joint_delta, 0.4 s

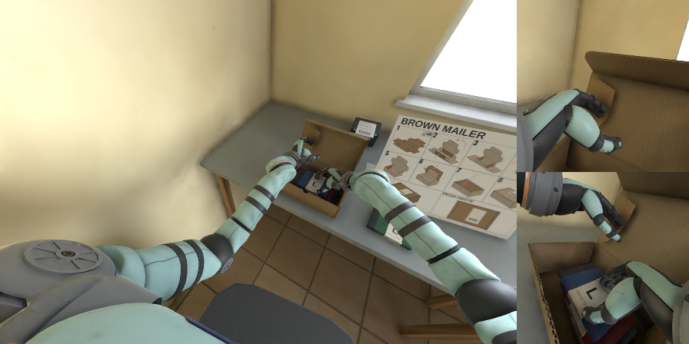R joints 49 26 -45 75 65 -49 47, 570 -15 56, -8 47 -88, 95 29 6, 49, tips 17 10 104, 18 72 105, 6 73 104. L joints 33 -4 -6 79 2 -31 76, 651 34 146, 57 -68 -45, -82 -51 -26, 47, tips 13 -9 104, 18 -68 105, 3 -70 105. Torso joints 281. Base. Head 21 44. Camera 109 30 607, 60 26 -75, 36 -93 -3

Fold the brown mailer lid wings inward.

R499493495482505503490504t496497500i500500500m498500502 L447570444595542458552503t500501500i500495500m500500500 B500500500 E501500
